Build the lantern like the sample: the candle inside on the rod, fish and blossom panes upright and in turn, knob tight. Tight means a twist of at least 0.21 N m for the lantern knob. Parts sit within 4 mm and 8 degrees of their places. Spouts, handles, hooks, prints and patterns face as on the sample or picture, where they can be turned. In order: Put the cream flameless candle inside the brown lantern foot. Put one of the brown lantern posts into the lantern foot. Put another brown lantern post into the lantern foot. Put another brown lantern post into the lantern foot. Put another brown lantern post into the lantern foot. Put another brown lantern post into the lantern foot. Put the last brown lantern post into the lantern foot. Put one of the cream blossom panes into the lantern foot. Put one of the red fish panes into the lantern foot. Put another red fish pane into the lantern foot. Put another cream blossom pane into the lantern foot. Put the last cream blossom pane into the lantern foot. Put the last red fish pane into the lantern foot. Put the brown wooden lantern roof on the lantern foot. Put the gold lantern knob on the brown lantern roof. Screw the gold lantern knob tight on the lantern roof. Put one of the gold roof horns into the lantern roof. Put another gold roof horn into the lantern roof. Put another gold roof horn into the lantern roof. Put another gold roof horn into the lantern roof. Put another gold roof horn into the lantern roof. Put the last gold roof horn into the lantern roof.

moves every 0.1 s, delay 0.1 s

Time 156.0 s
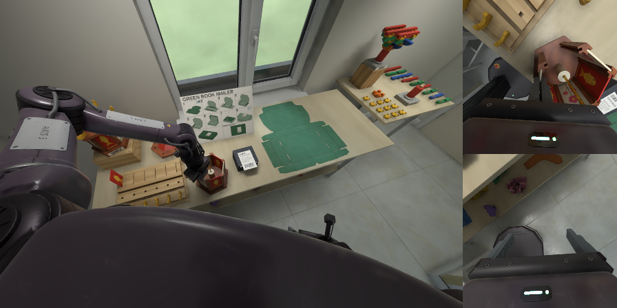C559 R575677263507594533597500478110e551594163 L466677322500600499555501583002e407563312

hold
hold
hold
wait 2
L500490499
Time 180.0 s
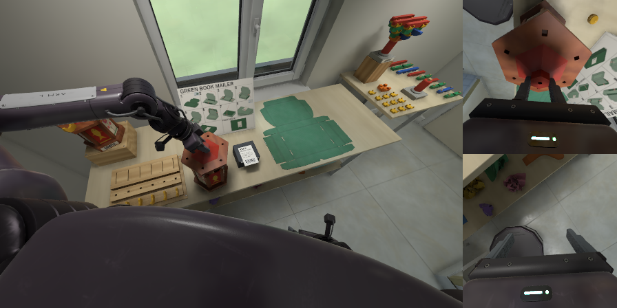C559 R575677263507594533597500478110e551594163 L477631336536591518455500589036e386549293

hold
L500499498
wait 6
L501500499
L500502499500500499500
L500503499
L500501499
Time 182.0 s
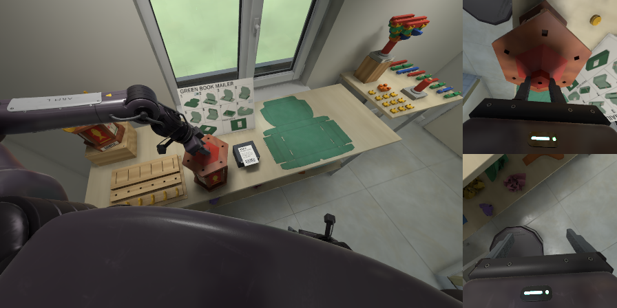C559 R575677263507594533597500478110e551594163 L477635336537591518455500589036e387550293

hold
L501498498
hold
L500504499
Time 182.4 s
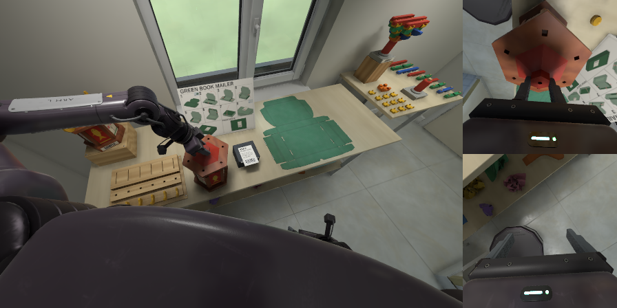C559 R575677263507594533597500478110e551594163 L477635336537591518455500589036e386551293

L500514499
L500521499
L500522499
L500519498
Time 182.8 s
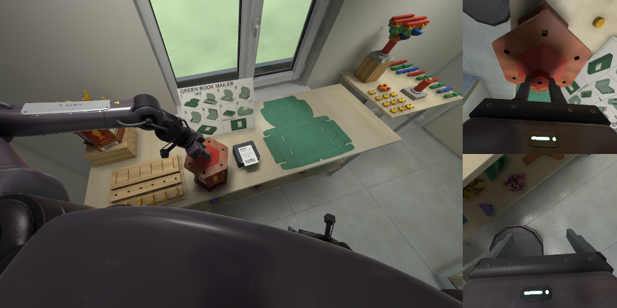C559 R575677263507594533597500478110e551594163 L477643336537591518455500589036e387552294

L501513498
L501508499
L500506499
L500504498
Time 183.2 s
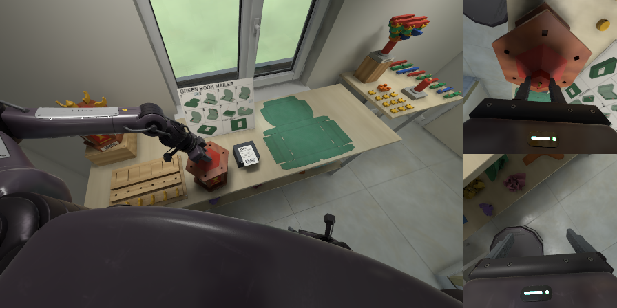C559 R575677263507594533597500478110e551594163 L477649336537591518455500589036e388555296

Le502497502
hold
L500500499
hold
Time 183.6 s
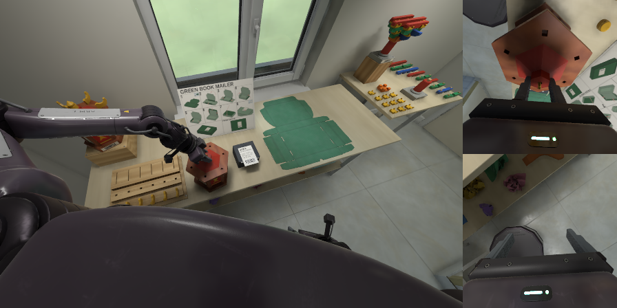C559 R575678264507594533597500477110e551595164 L477650336537591518455500589036e389555296

L500499499
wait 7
L500499499500500500520
hold
hold
hold
hold
hold
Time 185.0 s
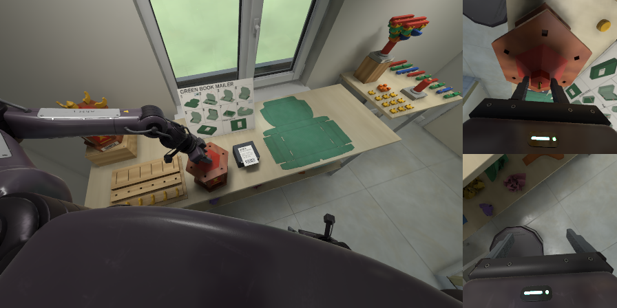C559 R575678263507594533597500478110e551595163 L476650336537591518455500589051e389555296

hold
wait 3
L501490499500500500494
L500479499
L498474502499500501500
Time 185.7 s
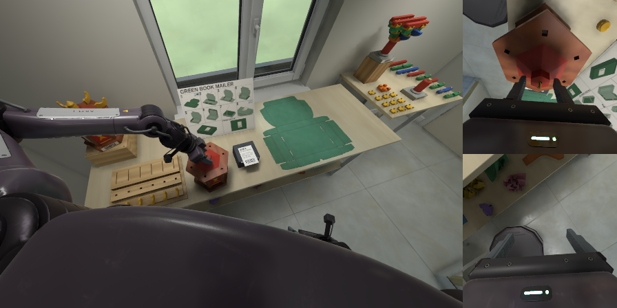C559 R575678263507594533597500478110e551595163 L476650336537591518455500589056e388554296

L494475506499500503500
L487483512498500505500
L479493520497499507500
L470505529495498509500
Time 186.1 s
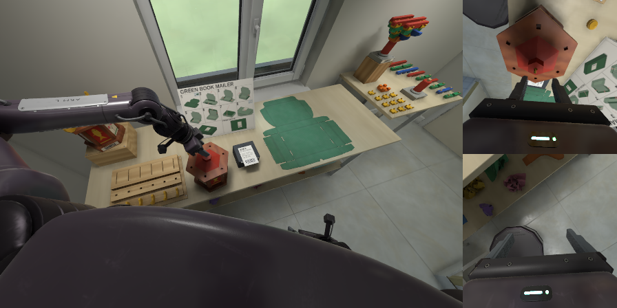C559 R575678264507594533597500478110e551595164 L473639339534593517455500589050e388551295

L462513535494498511500e517493519
L459519537493498513500
L460522538494498513500
L465531532495498511500
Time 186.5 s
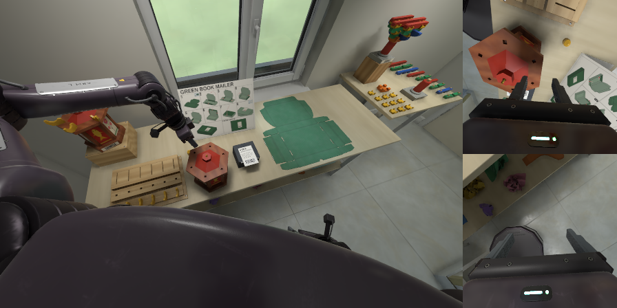C559 R575678264507594533597500477110e552595164 L458644354518598509453501588050e394549302

L470540527496498509500
L477548521497499508500
L483553515497499506500
L489553509e528526516
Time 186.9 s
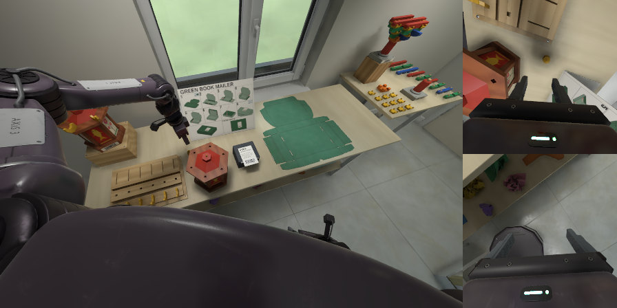C559 R575678263507594533597500478110e551595163 L445658366505600502450501587050e406555312

L494549504500500502500
L498537501
L500524499
L500511499
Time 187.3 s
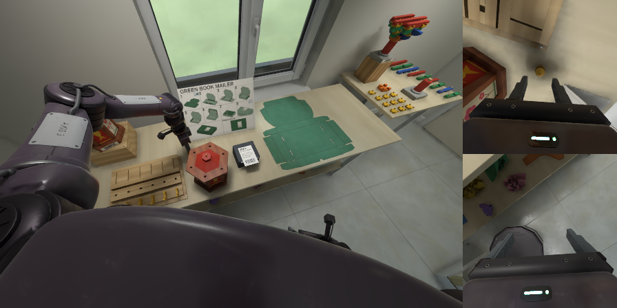C559 R575677263507594533597500478110e551594163 L441682370500600499450501587050e416565317

L501503498
L501499499
hold
hold
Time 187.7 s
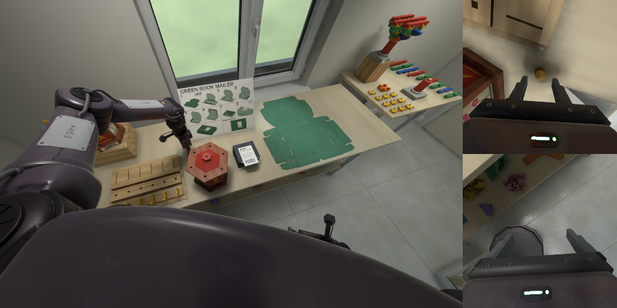C559 R575677263507594533597500478110e551594163 L441685370500600500450500587050e417567317

hold
hold
hold
hold
L500500499
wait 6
L501507499
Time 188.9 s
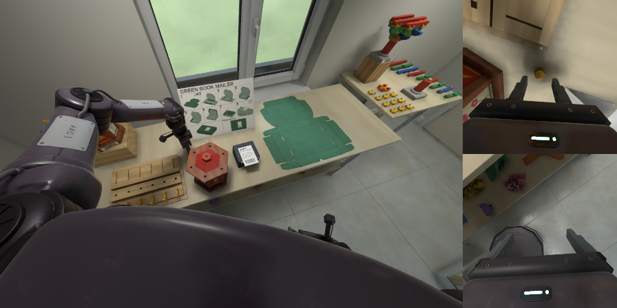C559 R575677263507594533597500478110e551594163 L441685370500600500450500587050e417567317

L501516499
L501520499
L500520499
L500518499
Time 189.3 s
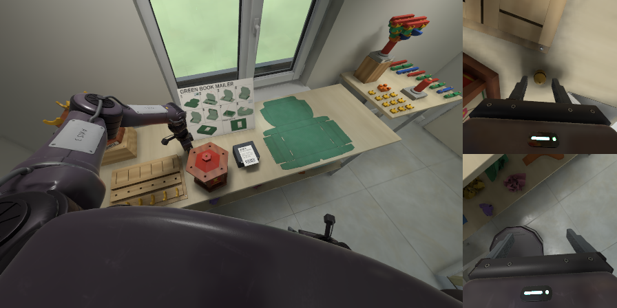C559 R575677263507594533597500478110e551594163 L441692370500600500450501587050e421572317

L500515499
L500508499
L501502499
hold
